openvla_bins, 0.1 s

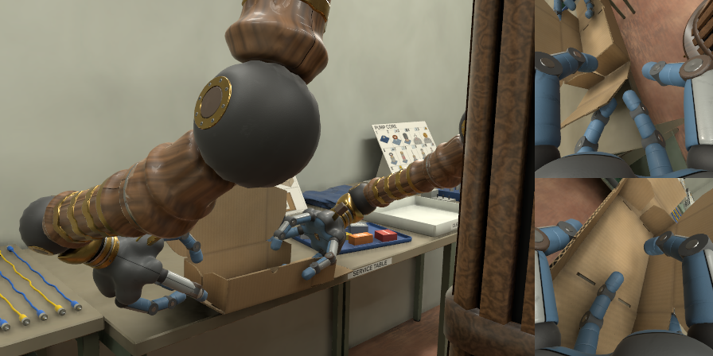R 39 194 1180, -73 50 -48, -62 -16 77, 158, tips 0 -82 180, 50 0 179, 3 95 179, -16 2 176. L -156 197 918, 52 46 72, 77 11 -62, 56, tips 0 47 179, 60 0 179, 0 -29 178, -12 0 179. Base. Camera 442, 0 -99 -17

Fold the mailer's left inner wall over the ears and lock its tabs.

128 128 128 128 128 128 185 128 128 128 128 128 128 128 128 128 128 128 128 130 122 136 130 139 130 75 128 128 128 128 128 128 128 127 129 128 128 128 128 128 128
